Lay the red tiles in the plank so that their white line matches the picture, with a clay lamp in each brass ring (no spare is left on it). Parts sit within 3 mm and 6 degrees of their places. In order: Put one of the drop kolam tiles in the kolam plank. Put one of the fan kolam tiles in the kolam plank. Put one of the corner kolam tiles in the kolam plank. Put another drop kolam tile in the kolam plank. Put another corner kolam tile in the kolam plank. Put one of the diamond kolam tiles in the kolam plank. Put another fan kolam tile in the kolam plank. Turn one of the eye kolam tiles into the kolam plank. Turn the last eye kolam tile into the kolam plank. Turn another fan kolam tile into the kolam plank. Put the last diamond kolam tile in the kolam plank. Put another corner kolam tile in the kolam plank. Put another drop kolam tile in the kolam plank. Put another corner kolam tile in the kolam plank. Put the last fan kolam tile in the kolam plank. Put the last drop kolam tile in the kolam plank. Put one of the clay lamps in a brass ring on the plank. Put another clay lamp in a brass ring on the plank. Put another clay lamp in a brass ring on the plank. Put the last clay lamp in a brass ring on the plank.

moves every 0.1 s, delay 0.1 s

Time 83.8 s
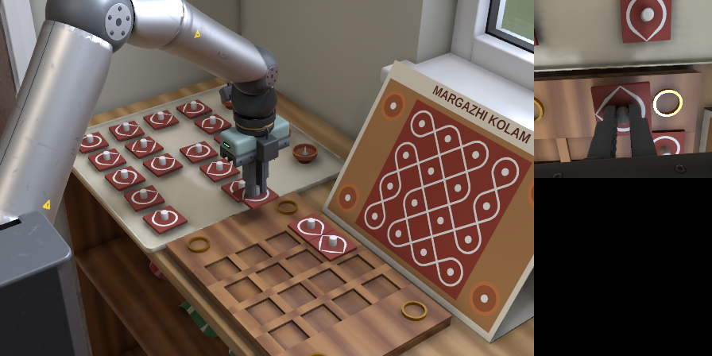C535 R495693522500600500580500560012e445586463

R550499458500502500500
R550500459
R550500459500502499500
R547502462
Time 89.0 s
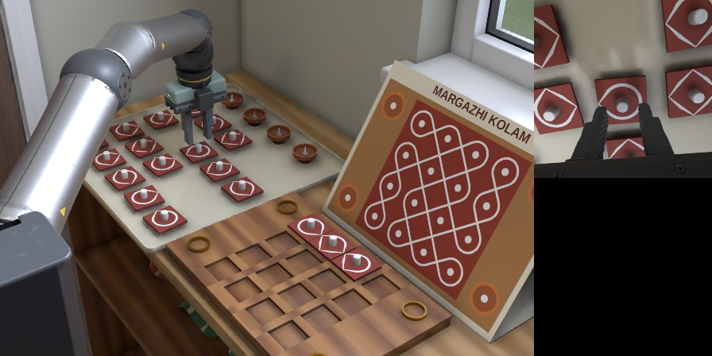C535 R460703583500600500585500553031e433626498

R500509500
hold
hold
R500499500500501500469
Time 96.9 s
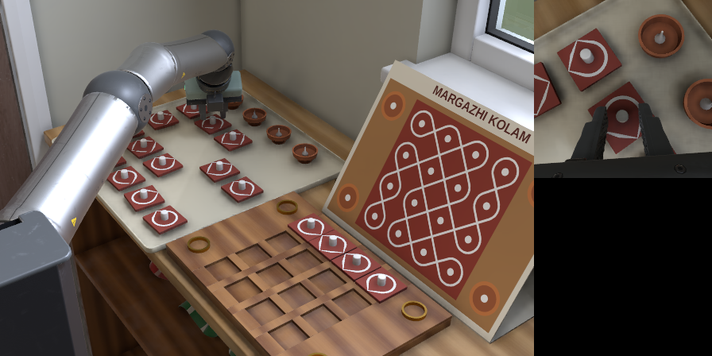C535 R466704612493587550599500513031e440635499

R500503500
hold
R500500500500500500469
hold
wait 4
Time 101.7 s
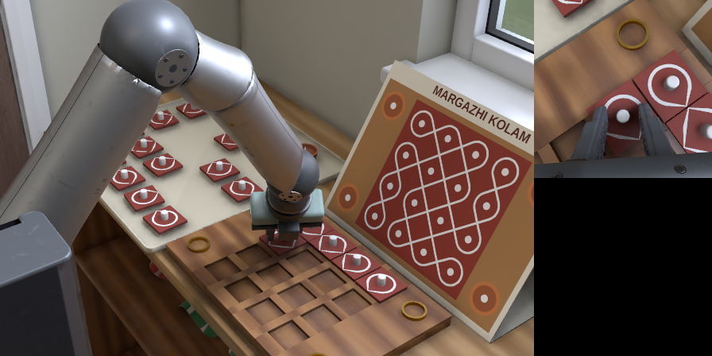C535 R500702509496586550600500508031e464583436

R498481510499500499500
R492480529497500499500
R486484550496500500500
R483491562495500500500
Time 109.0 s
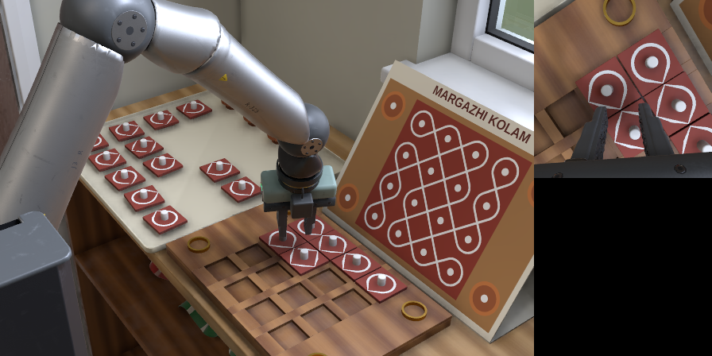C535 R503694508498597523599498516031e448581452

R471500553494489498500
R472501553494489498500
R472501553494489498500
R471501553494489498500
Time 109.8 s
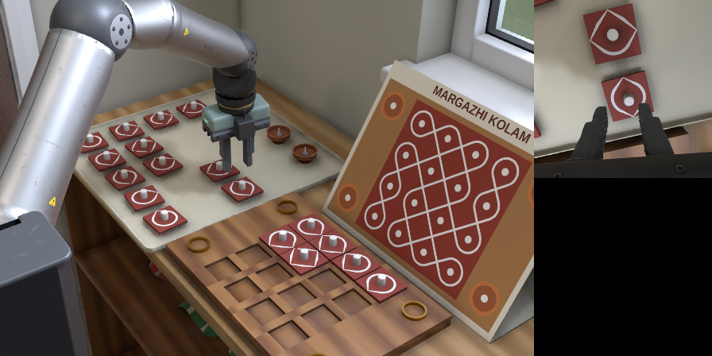C535 R477695555500600504588498547031e439600482

R484507530497494499500
R491507517499496500500
R497504507
hold
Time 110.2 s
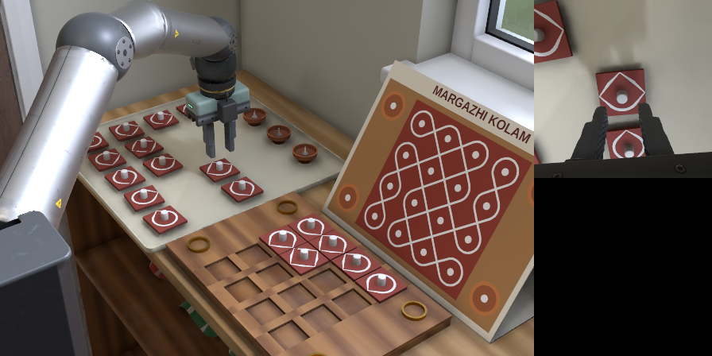C535 R472698567500600500584500555031e437609488

hold
hold
R500511500
R499520499
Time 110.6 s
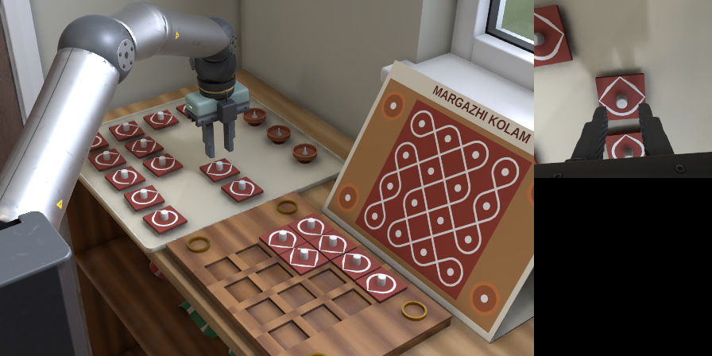C535 R471698567500600500584500555031e438609489

R500521500
R500514500
R500508500
hold
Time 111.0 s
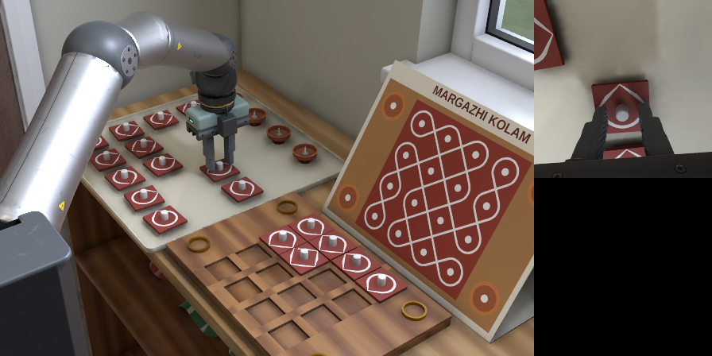C535 R471706567500600500584500555031e438612490

hold
R500500500500500500469
hold
hold
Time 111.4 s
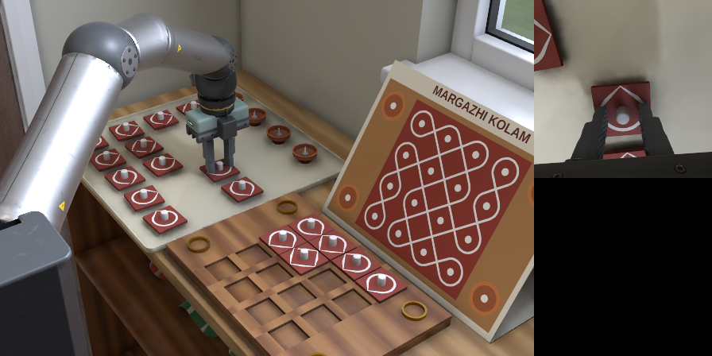C535 R471706567500600500584500555014e438612490

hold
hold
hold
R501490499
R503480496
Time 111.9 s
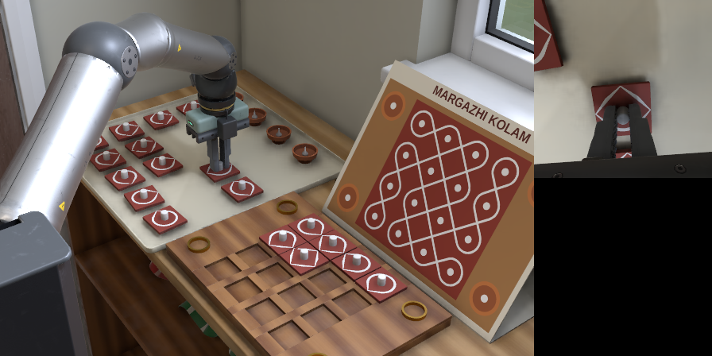C535 R471705567500600500584500555012e438611490

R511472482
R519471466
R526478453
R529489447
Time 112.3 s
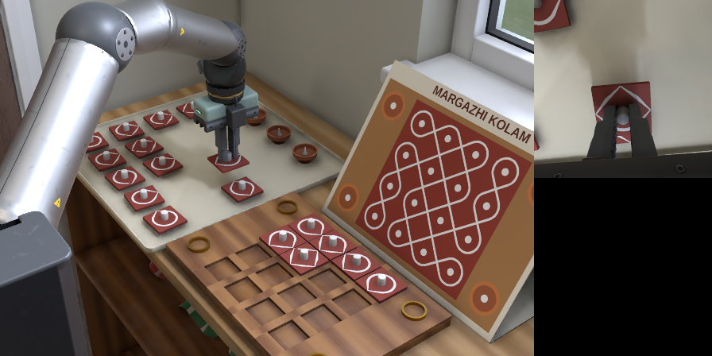C535 R479694553500600501584499555013e440598480

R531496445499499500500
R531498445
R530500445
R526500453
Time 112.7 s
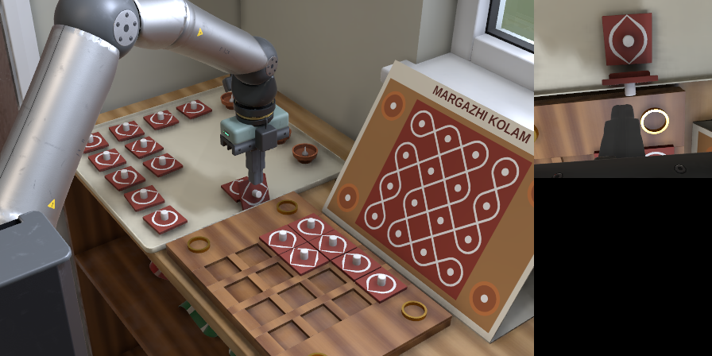C535 R492693528500600500583500556000e444588467

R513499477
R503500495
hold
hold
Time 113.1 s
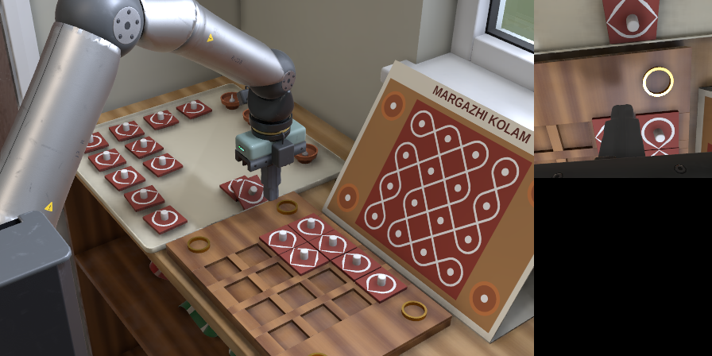C535 R496693522500600500583500556000e446587464

hold
R500489500500500500531
R499478503501500501500
R493478518506500504500
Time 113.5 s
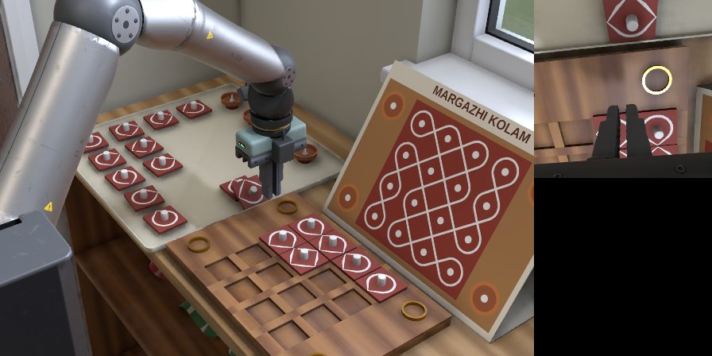C535 R496688523500600501583500556031e445585462

R486487535511499507500
R483507543513499509500
R483525542514500510500
R489528528511500507500
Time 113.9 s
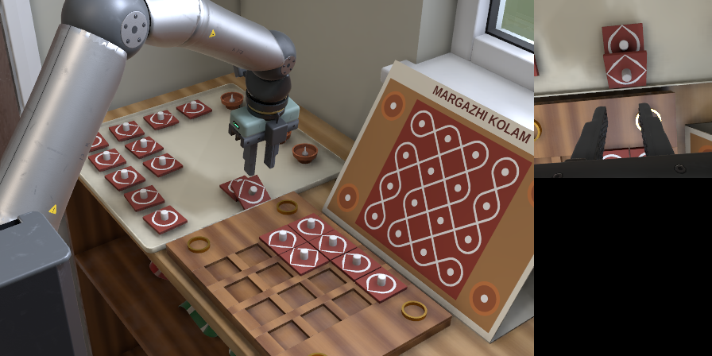C535 R489690540487597519583500556031e450589464

R495521512507500504500
R498511503
R500504501
hold
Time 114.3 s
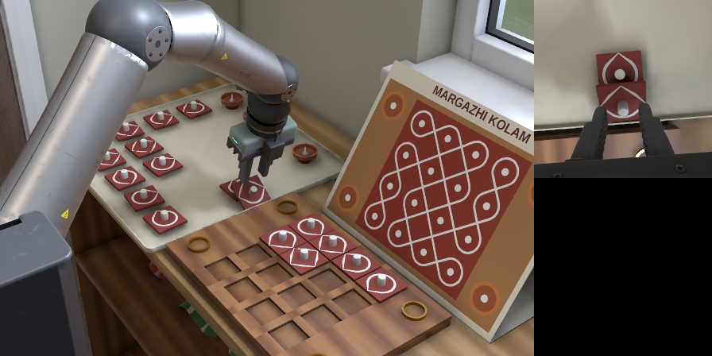C535 R488696543484596524583500556031e453592465

hold
R500510499
R500519499
R500520499
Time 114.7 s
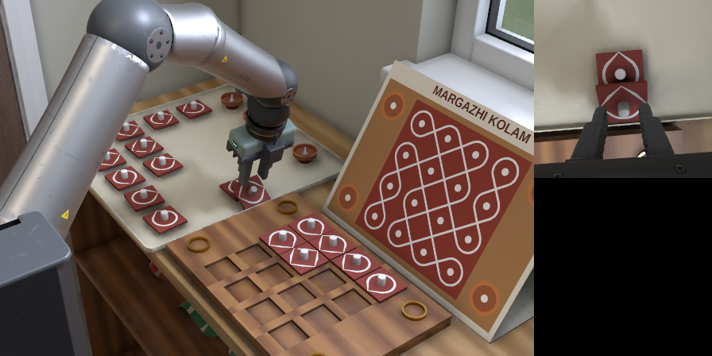C535 R488700543484596524583500556031e454594466

R500515499
R500508500500500499500
R500503500
hold
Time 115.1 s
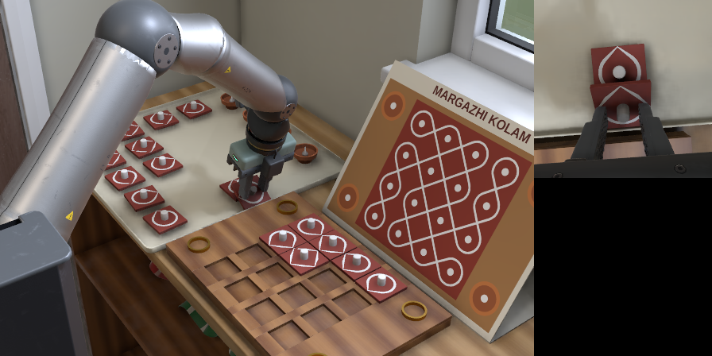C535 R487704543484596524583499556031e455595467

R501500500500500500469
hold
R500500500
hold
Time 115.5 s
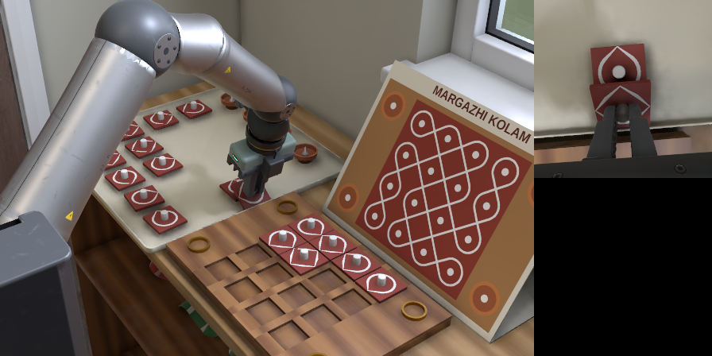C535 R488704543484596524583499556012e455595468

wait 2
R500490500
R502480496499500500500
R509473481496500497500
R518472465492500494500
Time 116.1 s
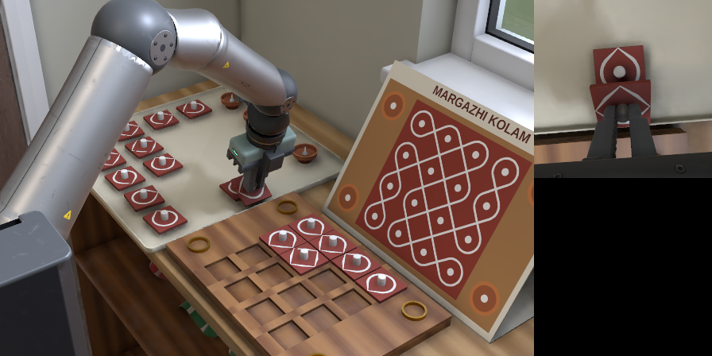C535 R488698541485596523583499556012e452591464

R524480453489500493500
R527492447488499493500
R529498444487499492500
R530500443487500491500
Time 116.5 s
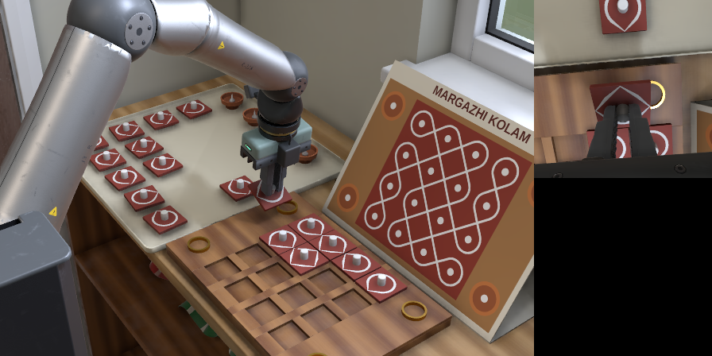C535 R499691520495600508582500557012e449585458

R529501443487500491500
R529502444487500491500
R527504448488500492500
R523507455489500493500
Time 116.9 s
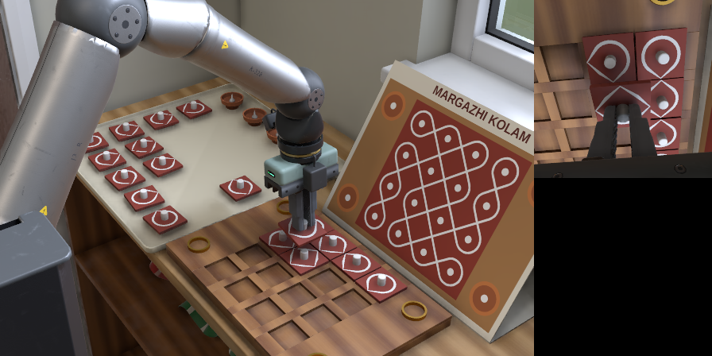C535 R512692495509599489582499557012e448583456

R516509469492500495500
R508509483495500497500
R504506493
hold
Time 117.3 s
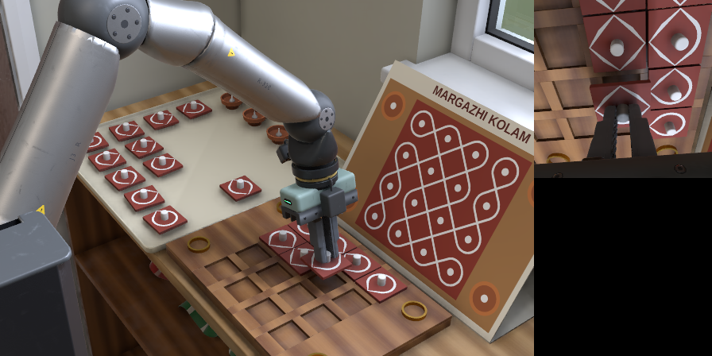C535 R518695483514597479582500557012e449584457

hold
hold
R500508500
R501516500
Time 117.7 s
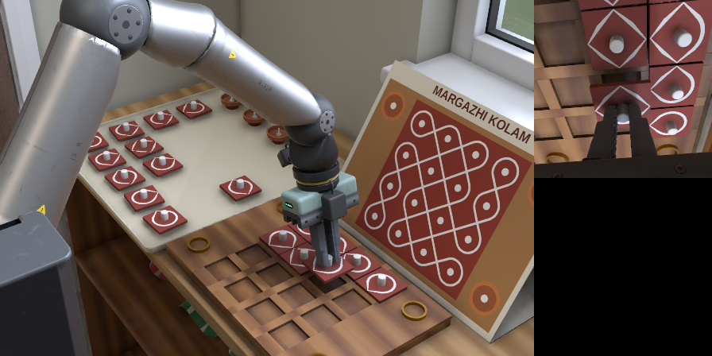C535 R518697483515597479582500557012e449584458

R501516500
R500512500
R500508500
R500505500500500500519
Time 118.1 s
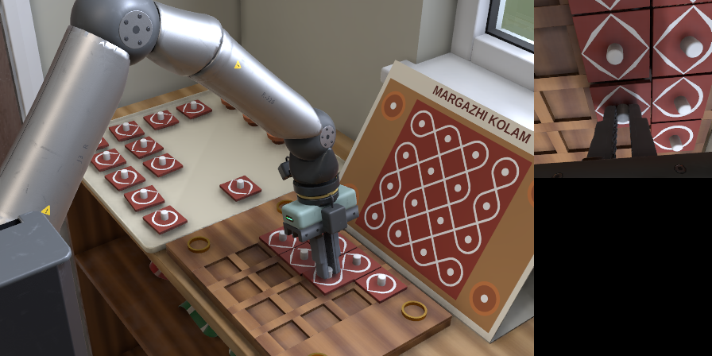C535 R518703483515597479582500557012e451587460

R500502500
hold
hold
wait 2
R498490502
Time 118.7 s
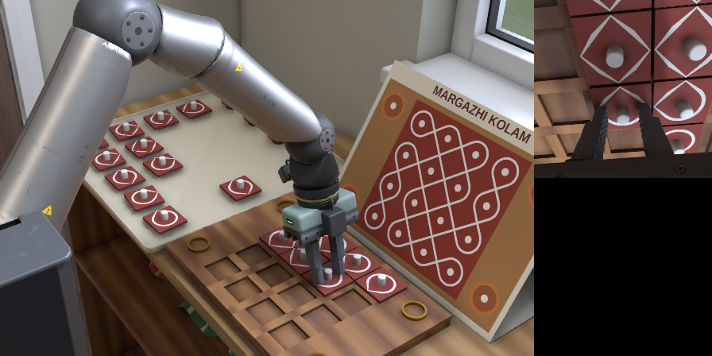C535 R518703483515597479582500557031e451587460

R495481508501500500500
R486478526503499502500
R477482545504499503500
R470490556505500503500
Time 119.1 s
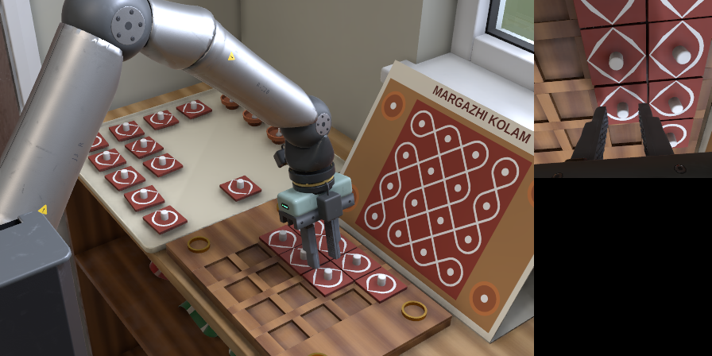C535 R514696491513597482582500557031e447584459

R468497559505500504500
R468500560505500504500
R468501560506500504500
R467502560506499504500
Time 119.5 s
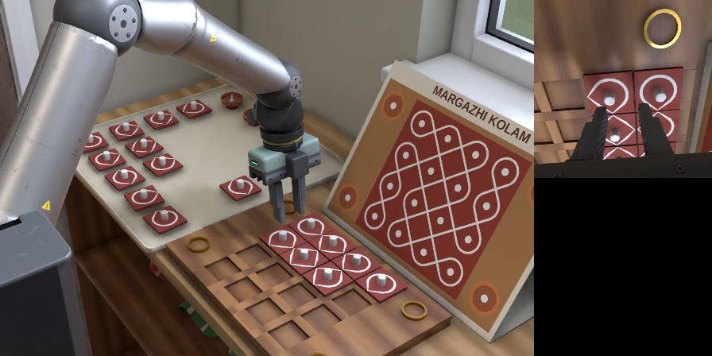C535 R500694517508599489582500558031e444589467

R468502559506499504500
R470503555506500504500
R474505548505500504500
R482507534503500502500
